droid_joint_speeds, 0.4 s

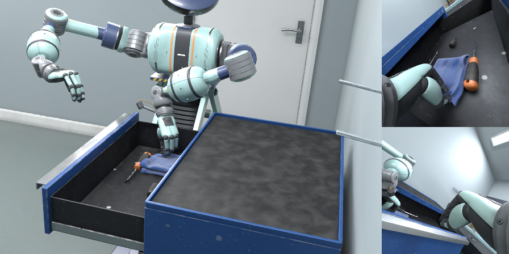R joints 127 61 -142 98 -151 -39 -114, 574 -217 227, 30 64 -71, 31 64 70, 0, tips 15 41 124, 22 51 126, 4 50 125, -12 51 122. L joints 102 15 -118 115 65 -92 142, 478 68 25, 0 1 -100, -77 -64 -1, 0, tips 16 -37 122, 16 -56 124, 7 -44 71, -10 -41 63. Torso joints 322. Camera 1979 574 779, -89 -25 -38, -29 96 6

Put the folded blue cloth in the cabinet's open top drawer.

[0.00, 0.00, 0.00, 0.00, 0.00, 0.00, 0.00, 1.00, 0.000, 0.000, 0.000, 0.000, 0.000, 0.000, 0.000, 0.000, 0.000, 0.000, 0.000, 0.000, 0.00, 0.01, 0.00, -0.01, -0.01, 0.01, -0.01, 1.00, 0.000, 0.000, 0.000, 0.000, 0.002, 0.000, 0.000, 0.000, -0.009, 0.000, -0.001, -0.007, 0.000]
